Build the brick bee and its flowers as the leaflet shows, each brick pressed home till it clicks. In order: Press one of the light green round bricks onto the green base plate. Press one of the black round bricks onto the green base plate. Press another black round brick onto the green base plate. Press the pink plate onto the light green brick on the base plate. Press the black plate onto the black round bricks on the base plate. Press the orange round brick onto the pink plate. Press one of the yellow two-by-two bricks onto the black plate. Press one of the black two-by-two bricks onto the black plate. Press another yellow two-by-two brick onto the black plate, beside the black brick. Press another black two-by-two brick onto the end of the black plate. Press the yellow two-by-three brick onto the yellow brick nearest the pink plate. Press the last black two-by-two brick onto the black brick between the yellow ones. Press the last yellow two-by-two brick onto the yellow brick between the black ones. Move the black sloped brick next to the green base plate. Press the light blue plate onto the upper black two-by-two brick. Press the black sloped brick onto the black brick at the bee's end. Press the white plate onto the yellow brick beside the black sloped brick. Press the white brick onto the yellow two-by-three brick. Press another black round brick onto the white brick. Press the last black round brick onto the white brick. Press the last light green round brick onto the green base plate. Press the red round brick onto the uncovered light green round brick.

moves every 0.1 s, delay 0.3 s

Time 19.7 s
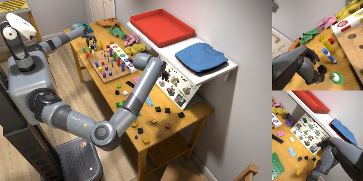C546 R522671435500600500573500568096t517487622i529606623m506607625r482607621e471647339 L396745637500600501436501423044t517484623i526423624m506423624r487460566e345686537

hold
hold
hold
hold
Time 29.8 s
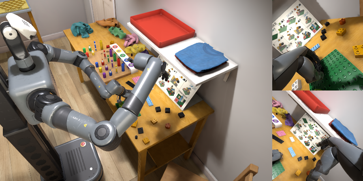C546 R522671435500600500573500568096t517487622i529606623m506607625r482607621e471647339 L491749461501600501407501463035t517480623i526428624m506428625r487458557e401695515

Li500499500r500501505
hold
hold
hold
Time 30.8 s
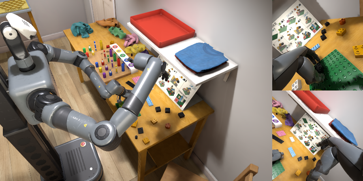C546 R522671435500600500573500568096t517487622i529606623m506607625r482607621e471647339 L491748461501600501407501463044t517483623i526423624m506423625r487460566e401695515

L489484513500495500500e493495512
L480488523500491500500e483499516
L473492531500487500500e476501518
L469495535500484500500e473502518
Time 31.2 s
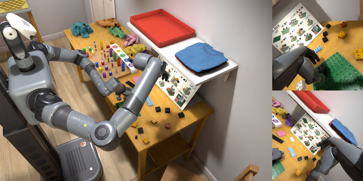C546 R522671435500600500573500568096t517487622i529606623m506607625r482607621e471647339 L490741462501600501408501462044t517483623i526423624m506423625r487460566e401693518

L469498536500482500500e472503516
L470500535500482500500e472503514
L471504533500483500500e473502512
L474509529500485501500e475502510
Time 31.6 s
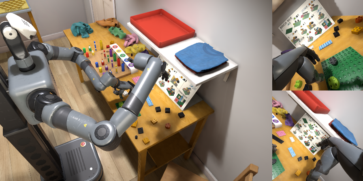C546 R522671435500600500573500568096t517487622i529606623m506607625r482607621e471647339 L478738476501600501417501444044t517483623i526423624m506423625r487460566e389693526

L482512520500490501500
L490512512500494500500
R500500499 L496509505501497500500
hold
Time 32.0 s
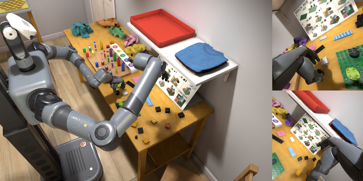C546 R522671435500600500573500568096t517487622i529606623m506607625r482607621e471647339 L467740488501600500431501427044t517483623i526423624m506423625r487460566e380694529

hold
R500500501
hold
hold
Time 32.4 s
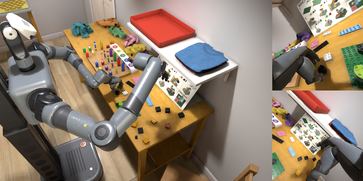C546 R522671435500600500573500568096t517487622i529606623m506607625r482607621e471647339 L465744491501600501436501423044t517483623i526423624m506423625r487460566e377695530

L500501500
L499506500
L499511500
L499513500
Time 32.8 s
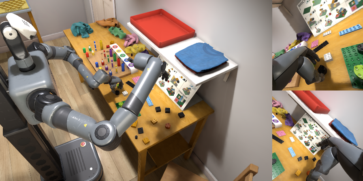C546 R522671435500600500573500568096t517487622i529606623m506607625r482607621e471647339 L465744491501600501436501423044t517483623i526423624m506423625r487460566e378695530

L500511500
L500507500
hold
hold
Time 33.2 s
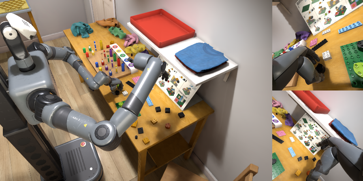C546 R522671435500600500573500568096t517487622i529606623m506607625r482607621e471647339 L464748491501600501436501423044t517483623i526423624m506423625r487460566e377696529

L500500500
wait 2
Lt500494500i500505500m500506500
L500501500t500489500i499511500m500511500
Lt500489500i499511500m500512500
L500499500t500498500i500501500m500501500
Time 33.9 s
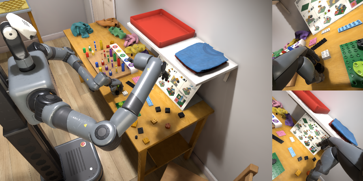C546 R522671435500600500573500568096t517487622i529606623m506607625r482607621e471647339 L464749491501600501436501423044t517483623i526423624m506423625r487460566e377697529

Lt501490498i500503499m500504498r500500498
Lt502478493i499509497m500509495r500500497
Lt503473490i499513496m500513494
L500498500t502475491i499513496m500513495r500500497
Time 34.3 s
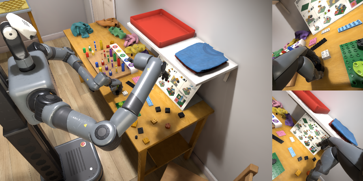C546 R522671435500600500573500568096t517487622i529606623m506607625r482607621e471647339 L464749491501600501436501423028t517476624i526431625m506431625r487460566e377697529

L502490497500501500500t502475491i499515496m500515495r500500497
L506481492500504500500
L512478482499509500500r500500497e516492500
L519479473499514501500i499514496
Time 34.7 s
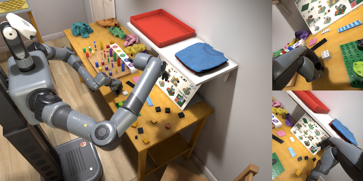C546 R522671435500600500573500568096t517487622i529606623m506607625r482607621e471647339 L464749491501600501436501424023t517472623i525432624m506432624r487460563e377697529

L522484469500517501500
L523490467500518500500t503474491r500499498
L522495468500519500500
L522497470500519500500e521493492
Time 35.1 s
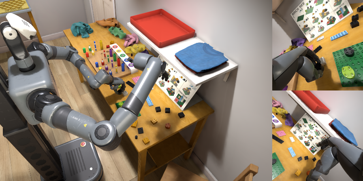C546 R522671435500600500573500568096t517487622i529606623m506607625r482607621e471647339 L472739480500600500422500437023t517472623i525433624m506433624r487460559e386694527

L521498470499518500500r500499499e521493491
L521500469499518500500e520495490
L522503469500519499500e520496488
L523505468500519499500e520496486
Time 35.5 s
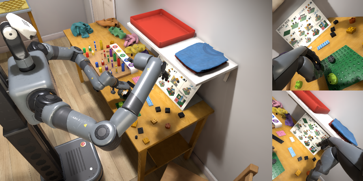C546 R522671435500600500573500568096t517487622i529606623m506607625r482607621e471647339 L482737467500600500408500461023t517472623i525433624m506433624r487459558e395692523

L522507469499517500500e519497483
L520510471499515500500e518497483
L515513478500512500500e512500486
L509513486500508500500e507503490
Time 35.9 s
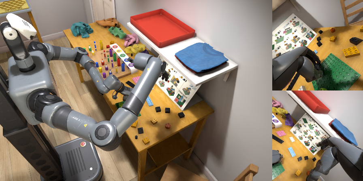C546 R522671435500600500573500568096t517487622i529606623m506607625r482607621e471647339 L492739453500600500401500488023t517472623i525433624m506433624r487458557e405690516

L504508494499504499500e502502496
L501503499
L500501501
hold
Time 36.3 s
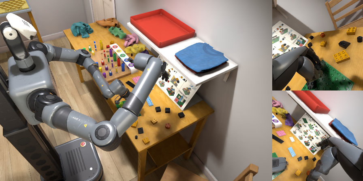C546 R522671435500600500573500568096t517487622i529606623m506607625r482607621e471647339 L496744446500600500400500501023t517472623i525433624m506433624r487458557e409690512

hold
hold
L499502500501499499500
L498504500501499498500
L498506500
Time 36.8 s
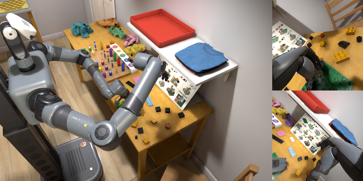C546 R522671435500600500573500568096t517487622i529606623m506607625r482607621e471647339 L497745446500600500400500501023t517472623i525433624m506433624r487458557e408690512

L499506501
hold
L500502500
hold
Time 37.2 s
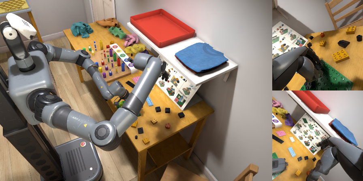C546 R522671435500600500573500568096t517487622i529606623m506607625r482607621e471647339 L496746446502600501400502500023t517472623i525433624m506433624r487458557e408691512

hold
hold
L501501499
L502501499500501500500
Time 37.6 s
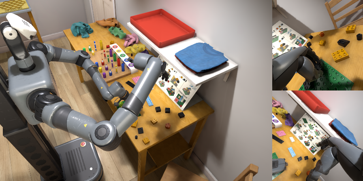C546 R522671435500600500573500568096t517487622i529606623m506607625r482607621e471647339 L496747446502600501400502500023t517472623i525433624m506433624r487458557e407692512

L501501500
L500501502
L498501502
R500500500 L497500501
L498500499
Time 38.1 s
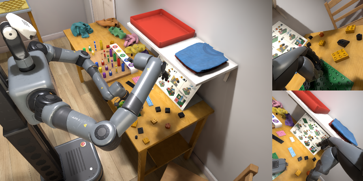C546 R522671435500600500573500568096t517487622i529606623m506607625r482607621e471647339 L497747446502600501400502501023t517472623i525433624m506433624r487458557e408692511

L500501498
hold
L501503500
L501508500
